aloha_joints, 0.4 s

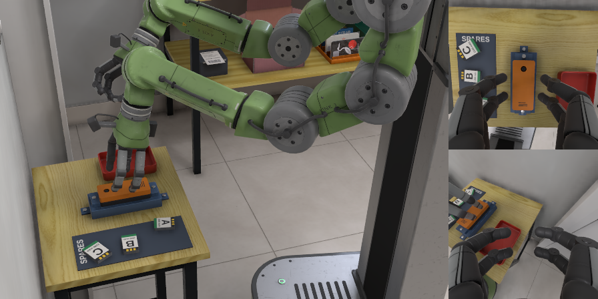R joints 21 -19 51 72 70 -99 60, 560 -210 785, 52 47 -71, 67 -74 0, 34, tips 18 -25 130, 18 25 131, -18 25 131, -18 -25 131. L joints -29 -1 43 62 134 112 -88, 533 -1 727, 25 5 -97, 21 -98 0, 55, tips 18 36 146, 18 -35 147, -18 -35 147, -18 35 147. Torso joints 617. Base. Camera 428 1108 1552, -8 -82 -57, -100 9 1
[-0.499, -0.014, 0.745, 1.079, 2.330, 1.963, -1.529, 0.43, 0.018, 0.036, 0.146, 0.018, -0.035, 0.147, -0.018, -0.035, 0.147, -0.018, 0.035, 0.147, 0.361, -0.325, 0.893, 1.262, 1.218, -1.729, 1.052, 0.27, 0.018, -0.025, 0.130, 0.018, 0.025, 0.131, -0.018, 0.025, 0.131, -0.018, -0.025, 0.131, 0.617, 0.000, 0.000, 0.000]

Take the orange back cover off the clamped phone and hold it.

[-0.435, 0.142, 0.679, 0.897, 2.419, 2.046, -1.620, 0.44, 0.018, 0.036, 0.147, 0.018, -0.036, 0.147, -0.018, -0.036, 0.147, -0.018, 0.036, 0.147, 0.362, -0.326, 0.893, 1.263, 1.219, -1.730, 1.052, 0.28, 0.018, -0.025, 0.130, 0.018, 0.025, 0.131, -0.018, 0.025, 0.131, -0.018, -0.025, 0.131, 0.617, 0.000, 0.000, 0.000]
